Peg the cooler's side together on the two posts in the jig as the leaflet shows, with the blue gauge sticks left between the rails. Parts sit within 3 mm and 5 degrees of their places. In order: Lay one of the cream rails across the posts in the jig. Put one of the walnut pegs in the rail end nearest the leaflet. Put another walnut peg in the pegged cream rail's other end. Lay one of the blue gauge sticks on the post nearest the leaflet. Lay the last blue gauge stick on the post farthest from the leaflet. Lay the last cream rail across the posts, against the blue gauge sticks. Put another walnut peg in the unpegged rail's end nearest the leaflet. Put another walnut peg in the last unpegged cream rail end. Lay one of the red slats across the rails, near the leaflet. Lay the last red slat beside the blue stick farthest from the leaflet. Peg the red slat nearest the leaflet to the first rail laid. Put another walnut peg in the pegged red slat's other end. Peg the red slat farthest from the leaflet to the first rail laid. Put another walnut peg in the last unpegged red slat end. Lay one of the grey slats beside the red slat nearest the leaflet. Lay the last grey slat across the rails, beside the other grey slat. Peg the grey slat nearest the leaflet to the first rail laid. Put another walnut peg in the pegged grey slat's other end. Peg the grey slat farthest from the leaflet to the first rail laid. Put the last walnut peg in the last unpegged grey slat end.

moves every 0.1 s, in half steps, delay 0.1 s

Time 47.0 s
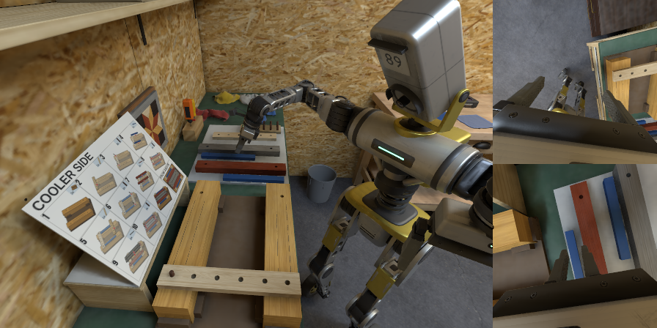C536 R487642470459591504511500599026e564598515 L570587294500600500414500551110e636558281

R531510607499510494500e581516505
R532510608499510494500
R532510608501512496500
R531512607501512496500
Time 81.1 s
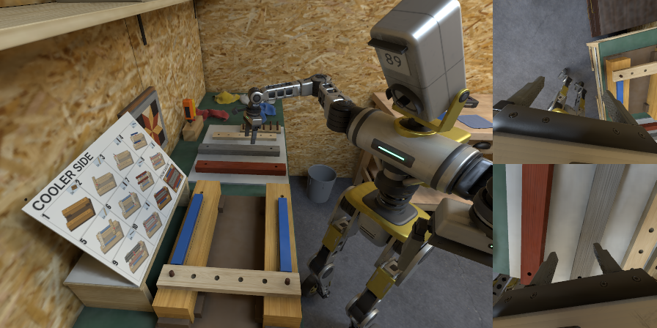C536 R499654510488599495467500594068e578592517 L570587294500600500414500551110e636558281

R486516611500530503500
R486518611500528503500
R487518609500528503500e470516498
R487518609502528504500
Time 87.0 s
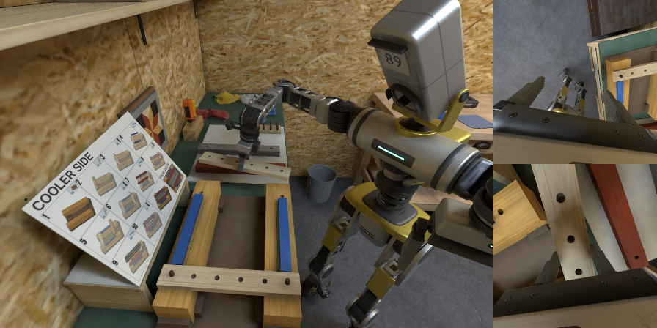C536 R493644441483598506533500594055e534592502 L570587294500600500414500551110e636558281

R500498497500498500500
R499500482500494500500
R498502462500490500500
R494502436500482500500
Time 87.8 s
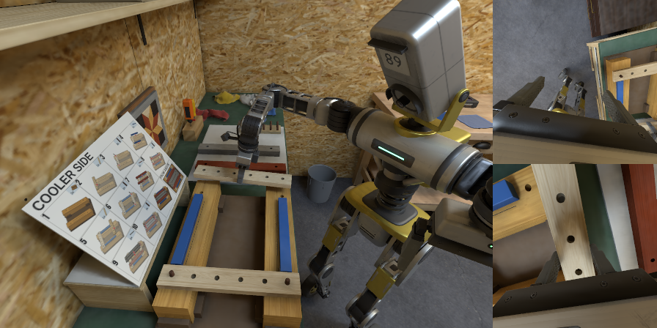C536 R491645423483598503516500599055e521593490 L570587294500600500414501551110e636558281

R498526472
R499526487498498499500
R500524493
R500522493
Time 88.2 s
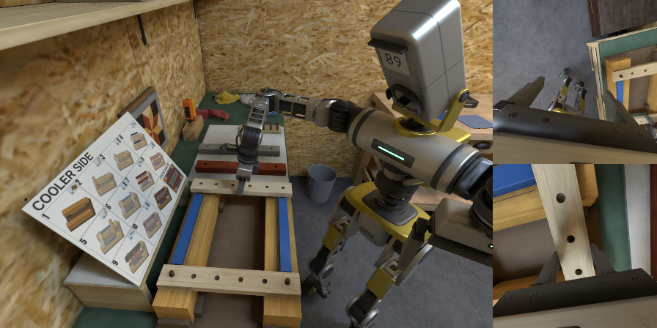C536 R491650414483598501508500600055e517595484 L570587294500600500414500551110e636558281

R500518493
R500510497
hold
R500500500
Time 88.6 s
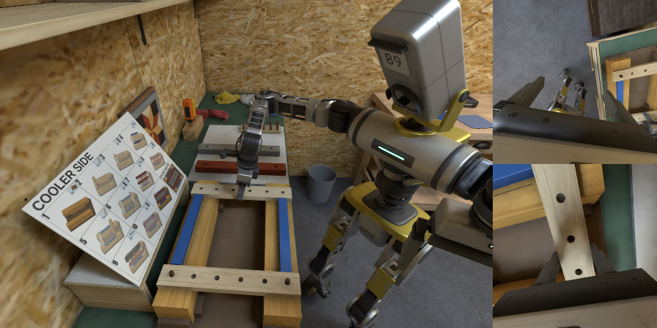C536 R491654413483599501508500600055e516596483 L570587294500600500414500551110e636558281

hold
R500500500500500500513
hold
hold
hold
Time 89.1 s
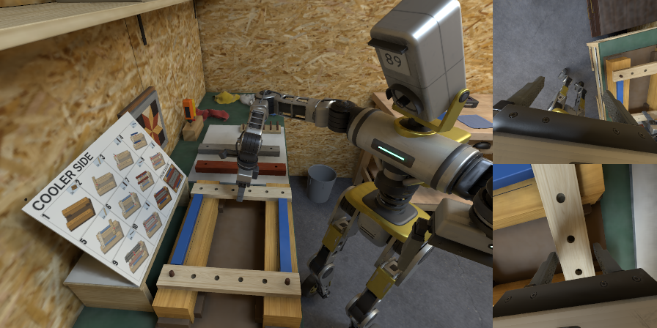C536 R491654413483598501508500600068e516596483 L570587294500600500414500551110e636558281

R500496500
R500478500
R501458506
R501448536500504500500
R505452568502508501500
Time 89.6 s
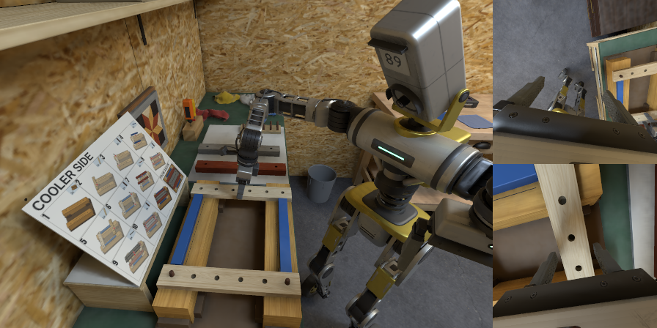C536 R491649414482598501508500600068e516595483 L570587294500600500414500551110e636558281

R506472594502510501500
R506494606502510501500
R506504611499512502500
R505506612499512502500
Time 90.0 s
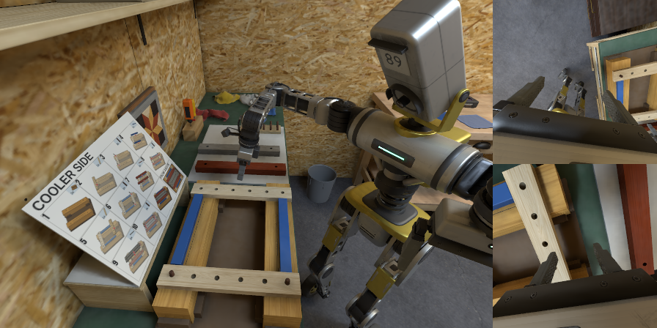C536 R492643432482598503515500599068e528592497 L570587294500600500414500551110e636558281

R506506611502512501500
R506508611502512501500e587498547
R506508611502514501500e589500541
R507508612502514501500e586500531
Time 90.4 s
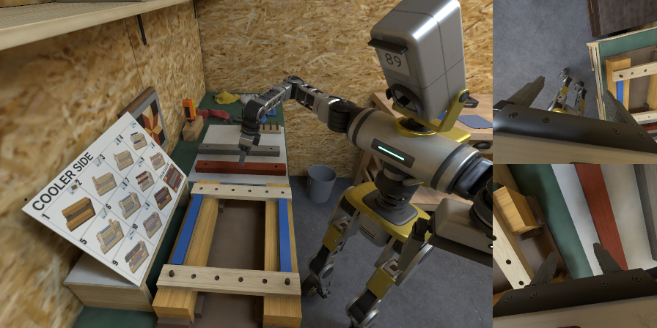C536 R493644456481598504524500597068e548591510 L570587294500600500414500551110e636558281

R507510612502512501500e584494524
R506512611502512501500e574496517
R506510611502512501500e566496511
R506512611500512503500e561500508
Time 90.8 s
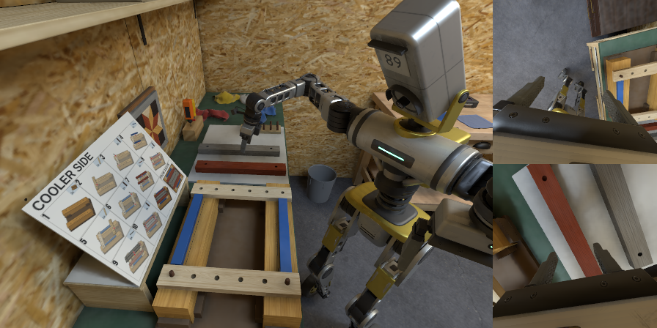C536 R495646480480598507533500594068e566590516 L570587294500600500414500551110e636558281

R507514612502512501500e549500504
R506512611502512501500e540500502
R506512611502514501500e532500501
R506512611502514501500e524502501
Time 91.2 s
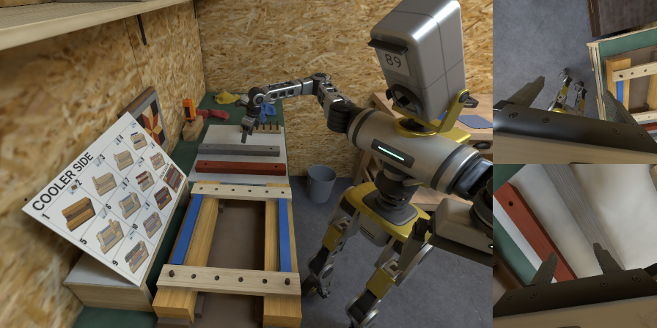C536 R496649504480598509541500591068e577590517 L570587294500600500414500551110e636558281

R506512611502512501500e517506500
R506514611503512502500
R506514611503512502500
R506514611502512501500
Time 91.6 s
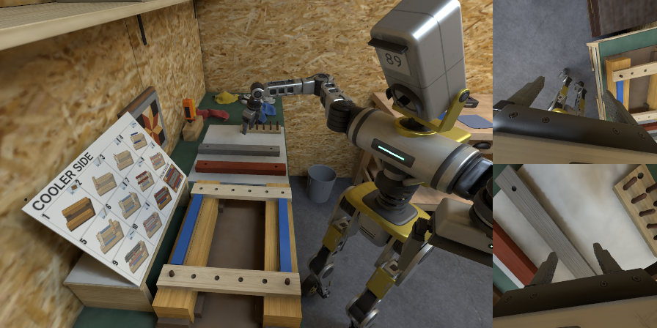C536 R498652529480597511550500587068e580591517 L570587294500600500414500551110e636558281

R504514610500512503500
R504514610503512502500
R505514608503512502500
R506514604502512501500
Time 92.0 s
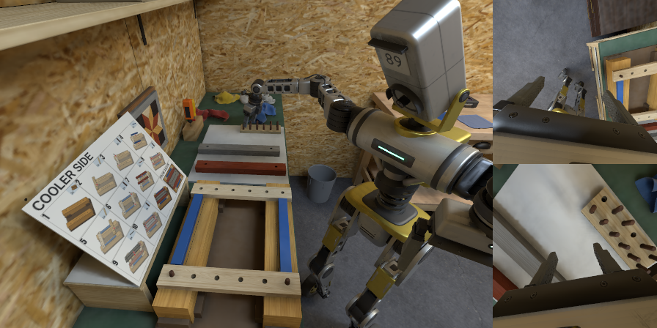C536 R499655553480597514557500582068e576593517 L570587294500600500414500551110e636558281

R502512586502510501500
R501508560502508501500
R500502530
R499500509
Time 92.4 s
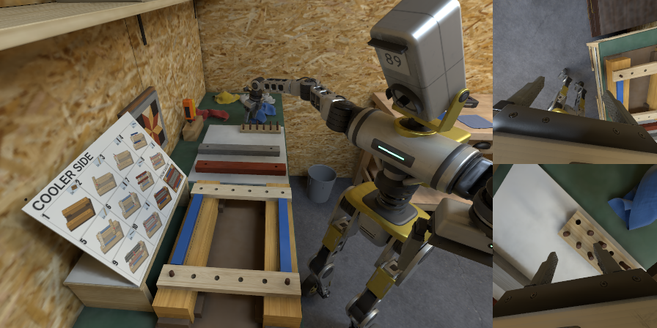C536 R501658571480597515563501578068e566596515 L570587294500600500414500551110e636558281

hold
hold
hold
hold
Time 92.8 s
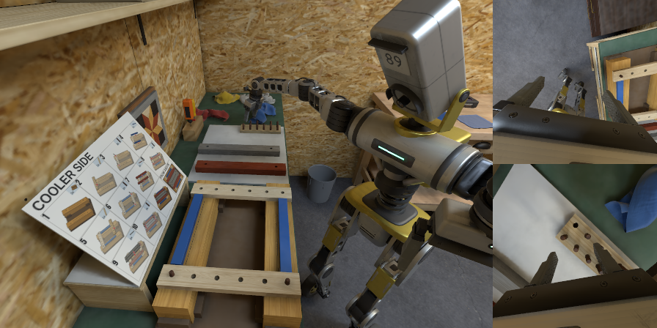C536 R500658572480597516563500577068e565596515 L570587294500600500414500551110e636558281

R500522500500500500460
R500542500500500500460
R498548499500500500471
R500542500
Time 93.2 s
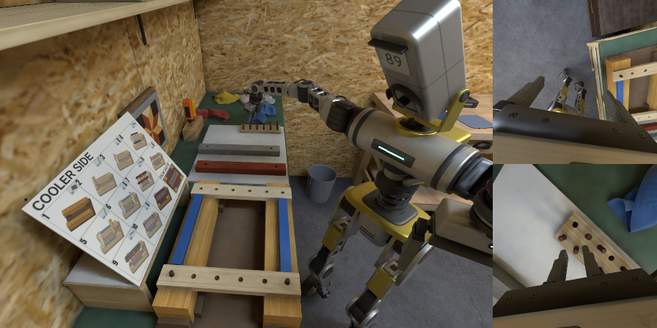C536 R500663572480597516563500577024e564598515 L570587294500600500414500551110e636558281

R500524500
R500508500
hold
hold
R500500500500500500476
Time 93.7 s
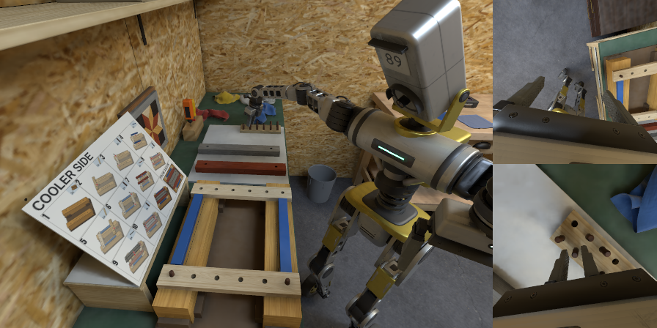C536 R501668572480597516563500577024e562600514 L570587294500600500414500551110e636558281

hold
hold
hold
R500496500
R500478500
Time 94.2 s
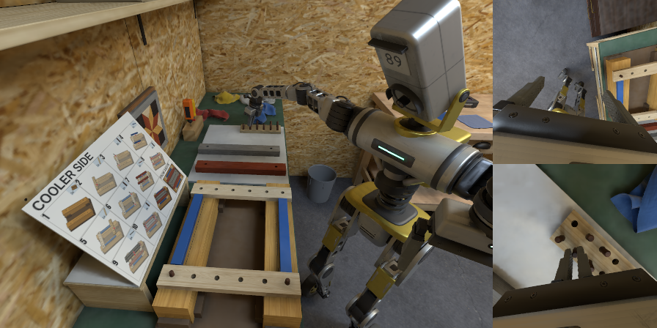C536 R500668572480597516563500577011e562600514 L570587294500600500414500551110e636558281

R500456497
R496430485
R490418466500498500500
R482434437
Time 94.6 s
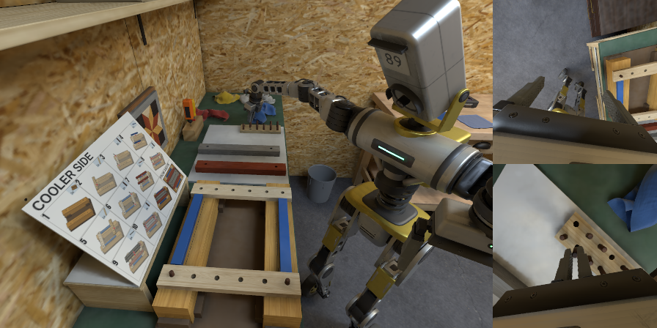C536 R500659571480597516563500577011e565596515 L570587294500600500414501551110e636558281

R473458411500496500500e536484504
R470472399
R470478396500496500500
R471482394498496499500
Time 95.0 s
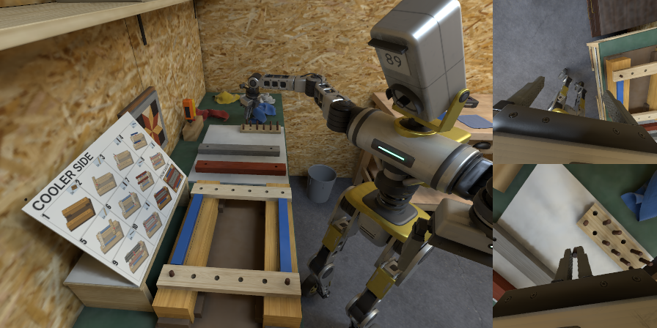C536 R495648554479596516562500579011e572591516 L570587294501600500414501551110e636558281

R471482394498496499500
R468482395
R468482395499496502500
R470482396e472506497
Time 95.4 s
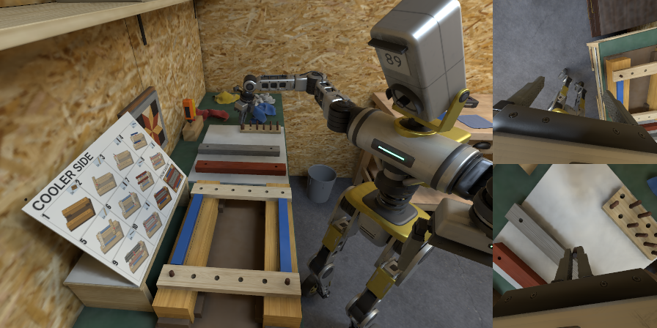C536 R488643531479597516560499580011e572589516 L570587294500600500414501551110e636558281

R470482396498496499500
R468482395498496499500
R470486396498496499500
R470486396500496500500
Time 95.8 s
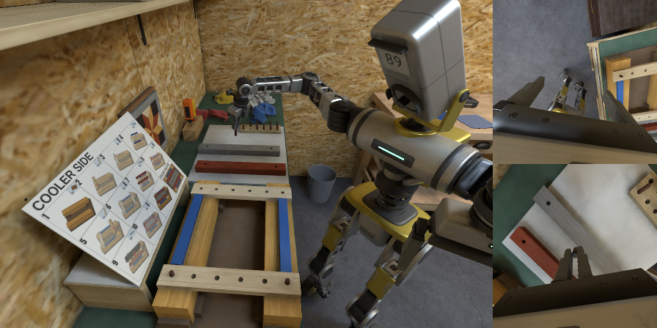C536 R481639509479597515557500582011e564589515 L570587294500600500414501551110e636558281

R470484396500496500500
R470486396500496500500
R470486396500496500500
R469486393500496500500
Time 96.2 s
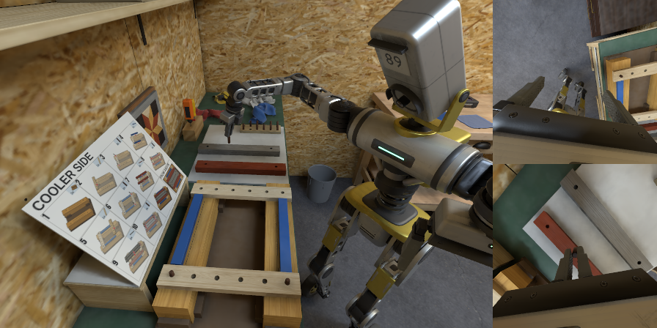C536 R475636486478597515555500583011e551589511 L570587294500600500414500551110e636558281

R468488395500496500500
R470490396499496502500
R470490396497496500500
R470492396500496500500
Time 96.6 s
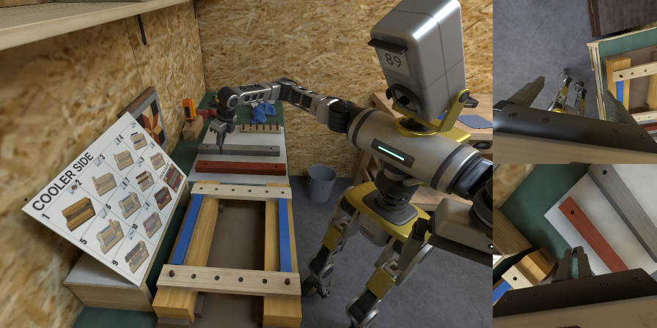C536 R469634466478597514553500585011e534591502 L570587294500600500414500551110e636558281

R468492395500496500500
R469494393500496500500e436498426 Le500500500
R470496396500496500500
R470496396499496502500
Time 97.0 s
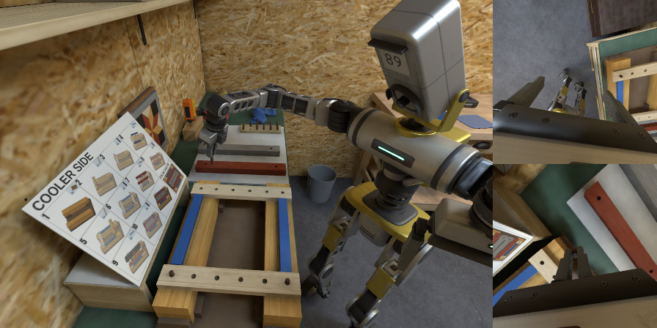C536 R461632441478597513551500586011e519593487 L570587294500600500414501551110e636558281

R472498400499496502500
R476500418499496502500
R483500443
R491500471
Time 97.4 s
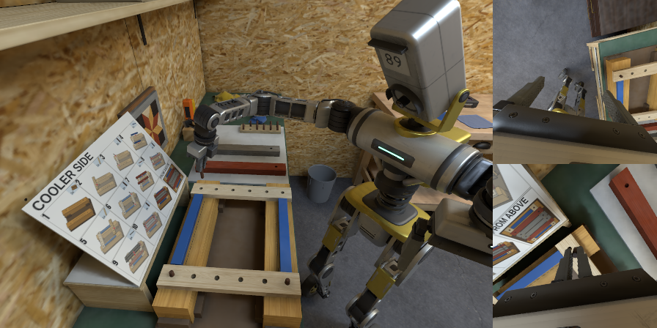C536 R456631421478597512548500588011e509593470 L570587294500600500414501551110e636558281

hold
hold
hold
R500510503
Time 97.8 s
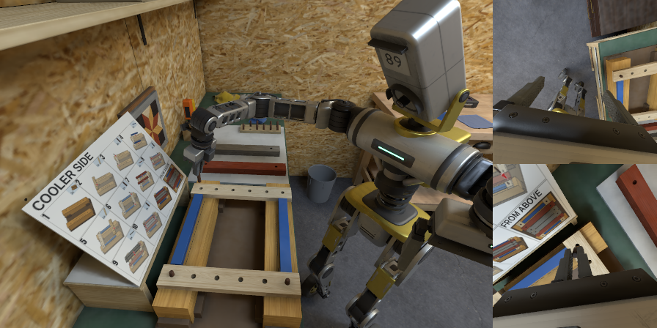C536 R454632416477597512548501588011e508593467 L570587294500600500414500551110e636558281

R500522503
R500530503
R500534503
R499532502
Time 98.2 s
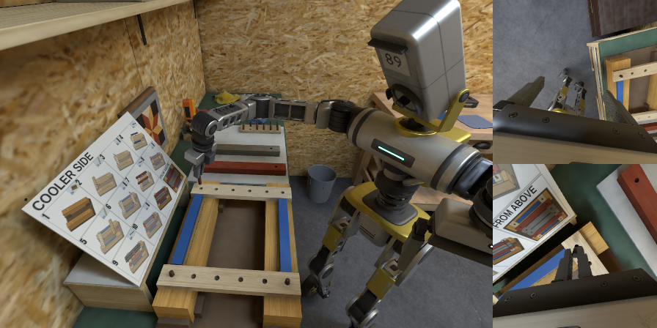C536 R454635417477597512548501588011e508594468 L570587294500600500414500551110e636558281

R500530500
R501528498
R500528497
R500528497
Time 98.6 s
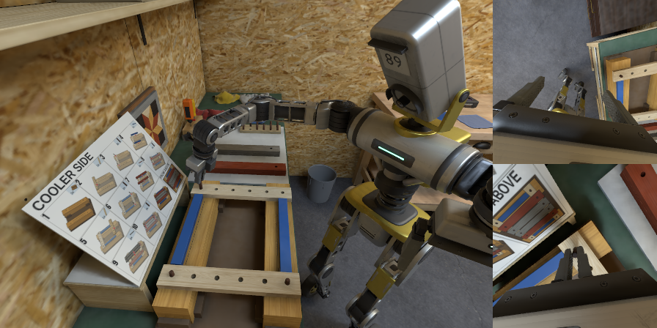C536 R454642417477597512548500588011e509597468 L570587294500600500414500551110e636558281

R500526500
R500522500e498498499
R500516500e498496499
R500508500e500502500
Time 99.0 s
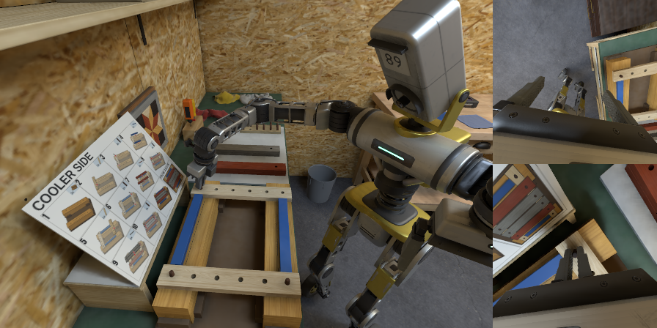C536 R454648416477597512548500588011e509598468 L570587294500600500414500551110e636558281

hold
hold
hold
R500500500501500498515
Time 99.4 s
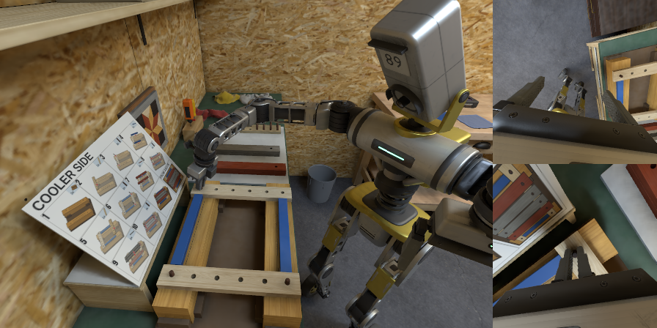C536 R454649416477597512548501588011e509598468 L570587294500600500414500551110e636558281

hold
hold
hold
R500488500
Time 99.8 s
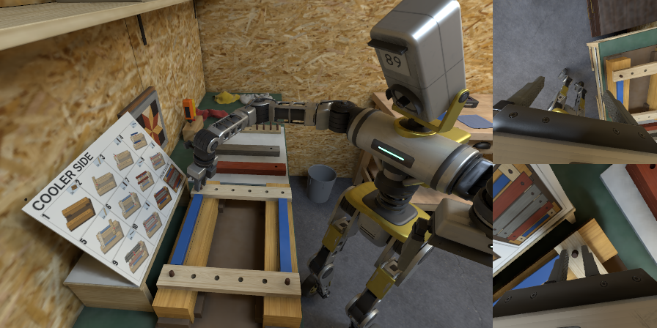C536 R454649416478597512548500588026e509598468 L570587294500600500414500551110e636558281

R500468500
R509454514
R524448542498500499500
R536460569496500495500
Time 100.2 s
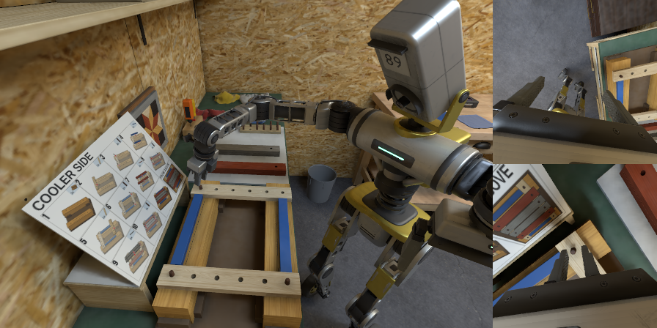C536 R455642418478597512548500588026e509596469 L570587294500600500414500551110e636558281

R547482584496502492500
R551498592498502493500
R553502593498502493500
R555504595496502492500
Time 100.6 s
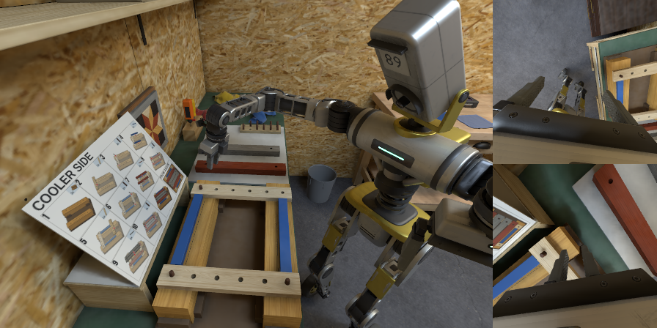C536 R466638437482598510549500587026e518594486 L570587294500600500414500551110e636558281

R555506595496502492500
R552506595496502492500
R552506595496502492500
R553508593496502492500
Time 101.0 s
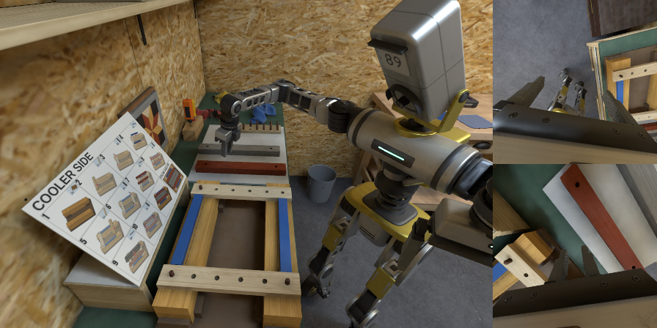C536 R477639457487599507550501587026e534592502 L570587294500600500414500551110e636558281

R553508593498502493500e583490546
R553508593498500493500e584492537
R553510593496500492500
R553512593497502490500
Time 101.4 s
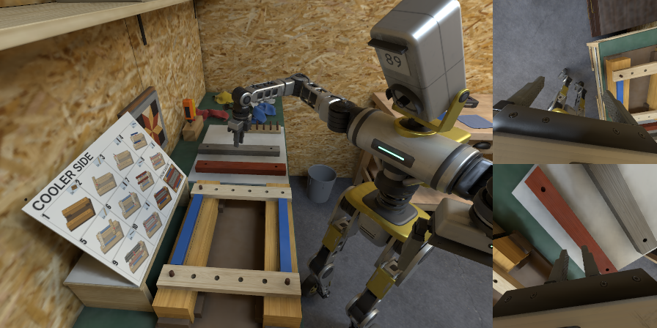C536 R487640475491599504550501586026e553589512 L570587294500600500414500551110e636558281

R553512593498502493500
R551512592498502493500
R553512593496502492500e564498507
R552512595496502492500e556502504
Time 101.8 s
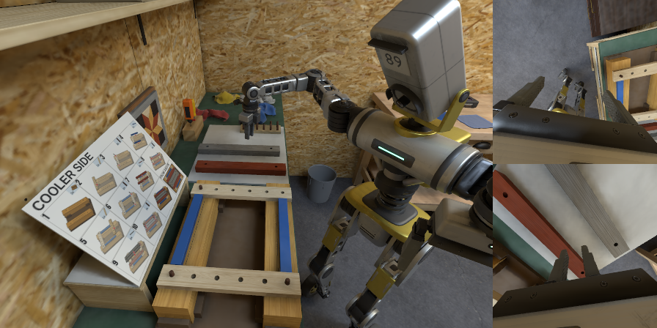C536 R501643498497600501552500586026e570586516 L570587294500600500414500551110e636558281

R553514593498502493500e553502502
R551516592498502493500
R551516592496502495500
R551516592498502493500
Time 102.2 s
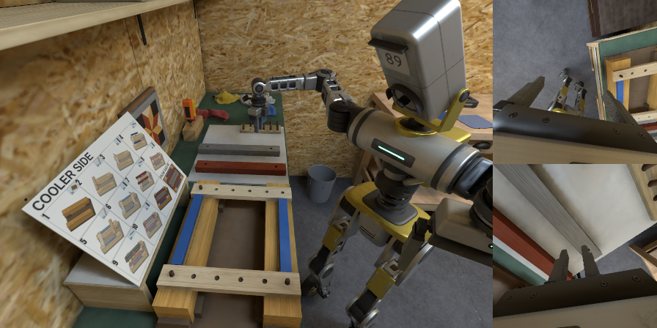C536 R512646518502600498553500585026e582586516 L570587294500600500414500551110e636558281

R551518592498502493500
R551518592498502493500
R551520592498502493500e504512501
R551520592496502492500
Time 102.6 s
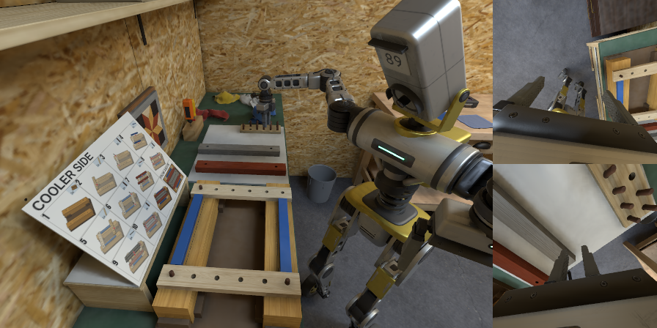C536 R523650538507600495554500584026e587586516 L570587294500600500414500551110e636558281

R551522592496500492500
R551522592498500493500
R551522589498502496500
R544518579498502496500
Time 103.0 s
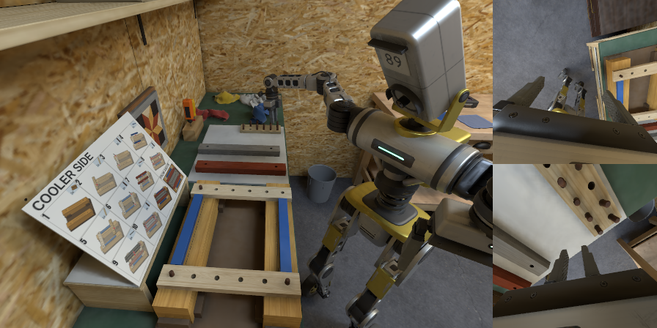C536 R535655558512599492555500584026e584589516 L570587294500600500414500551110e636558281

R531514560499500494500
R518508536
R507504515501500498500
hold
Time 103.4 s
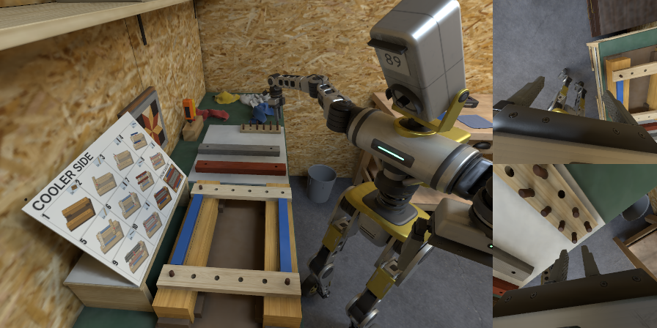C536 R542658569514598490555500583026e576593517 L570587294500600500414500551110e636558281

hold
R499500502
hold
hold
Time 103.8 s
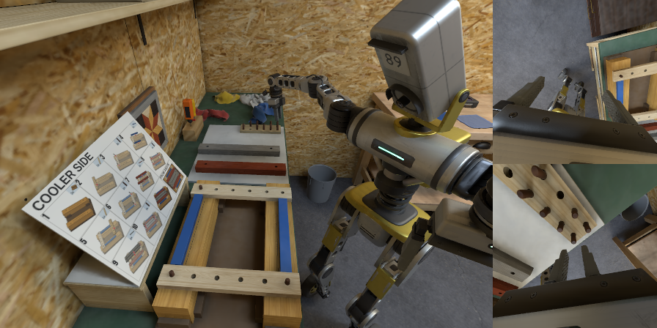C536 R541658569514598490555500583026e576593517 L570587294500600500414500551110e636558281

R498522499
R498542499
R500548500
R500542500
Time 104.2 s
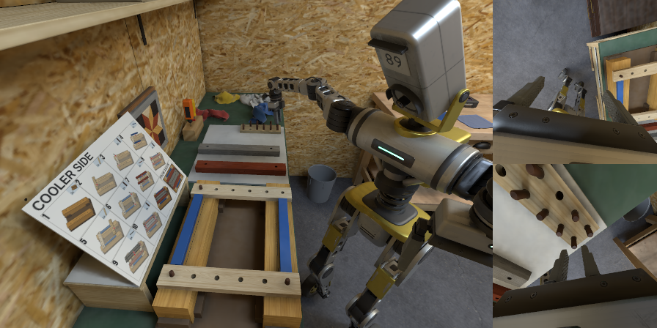C536 R541664569514598490555500583026e575595516 L570587294500600500414500551110e636558281

R500526500
hold
hold
hold
R500500500500500500474
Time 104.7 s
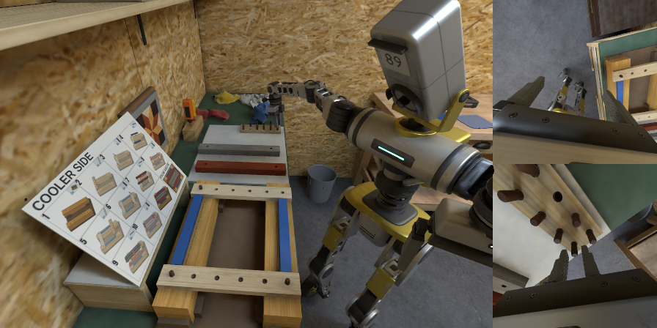C536 R541668569514598490555500583026e573599516 L570587294500600500414500551110e636558281

hold
hold
hold
R500488500
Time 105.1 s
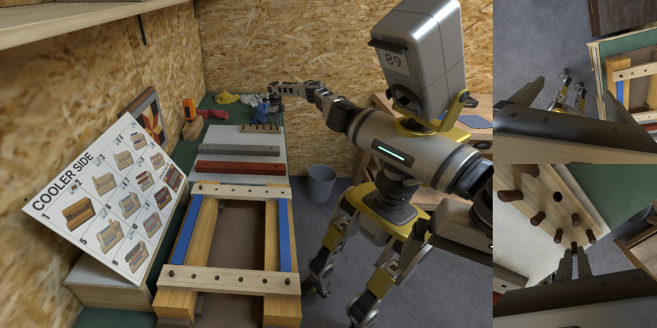C536 R541668569514598490555500583011e573599516 L570587294500600500414500551110e636558281

R500468500
R500444490
R496422475500498500500
R491424451500492500500
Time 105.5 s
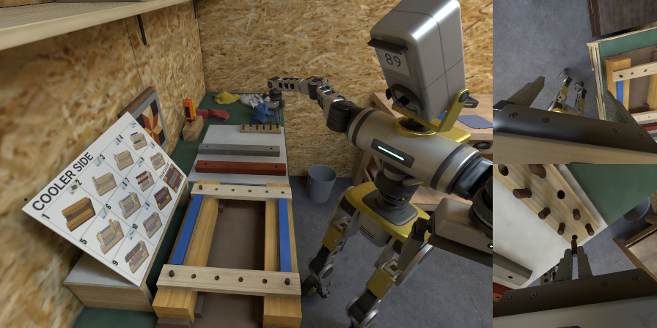C536 R541659568514599491555500584011e576595517 L570587294500600500414501551110e636558281

R486446421498488499500
R483468401498486499500
R482478395497486500500
R482482393497486500500
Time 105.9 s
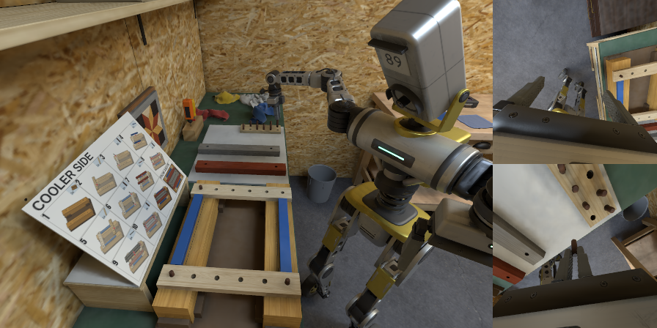C536 R538648550516599493547499588011e588586516 L570587294501600500414501551110e636558281

R482482393497486500500
R483484391498484499500
R483484391498484499500
R482484393497486500500
